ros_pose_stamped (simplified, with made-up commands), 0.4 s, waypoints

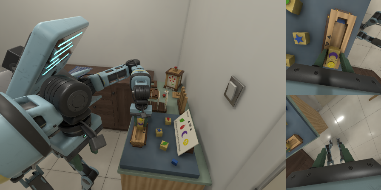R 404 -59 260, 0 0 -100, 0 -100 0, 46. L 398 302 76, 0 0 -100, -94 -34 0, 43. Base. Camera 632 -199 617, -35 77 -53, 90 44 4
right_pose: {position: {x: 0.4041, y: -0.0586, z: 0.2605}, orientation: {x: -1.000, y: 0.000, z: -0.001, w: 0.001}}
right_gripper: {position: 0.0459}
left_pose: {position: {x: 0.3980, y: 0.3023, z: 0.0759}, orientation: {x: 0.819, y: -0.574, z: 0.001, w: 0.001}}
left_gripper: {position: 0.0431}
base: {forward: 0.0000, left: 0.0000, turn_left: 0.000}

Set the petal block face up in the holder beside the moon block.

right_pose: {position: {x: 0.4039, y: -0.0582, z: 0.2610}, orientation: {x: -1.000, y: 0.001, z: 0.000, w: 0.000}}
left_pose: {position: {x: 0.3975, y: 0.3027, z: 0.0848}, orientation: {x: 0.816, y: -0.578, z: 0.005, w: 0.003}}
base: {forward: -0.0007, left: 0.0000, turn_left: 0.000}
